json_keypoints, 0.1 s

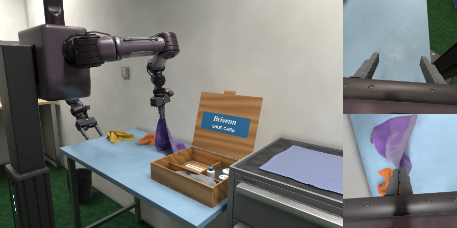R 560 -79 225, 17 4 -98, -98 -5 -17, 2. L 299 219 108, 3 -79 -61, -100 -4 0, 79. Base. Camera -363 -1035 523, 71 68 -21, 69 -72 0
{"right": {"points": [539.3, -83.3, 343.0, 570.8, -78.2, 226.8, 549.2, -79.3, 222.9]}, "left": {"points": [294.5, 313.6, 181.6, 249.2, 216.4, 108.4, 348.1, 220.9, 108.3]}, "base": [0.0, 0.0, 0.000]}

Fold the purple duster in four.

{"right": {"points": [523.7, -83.5, 370.1, 554.1, -74.5, 254.0, 534.9, -78.6, 250.4]}, "left": {"points": [302.7, 317.0, 187.6, 256.7, 219.6, 115.2, 355.6, 223.2, 115.2]}, "base": [-0.1, -0.1, 0.000]}
